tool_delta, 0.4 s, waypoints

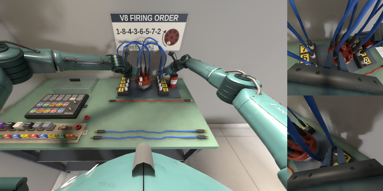R 120 364 634, -59 64 49, 64 1 77, 14. L -45 317 545, 34 63 69, 90 -1 -43, 14. Base. Head 0 43. Camera 459, 0 68 73, 100 0 0

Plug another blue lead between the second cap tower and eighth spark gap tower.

R501500500500500500515 L499500501500500500515 B500500500
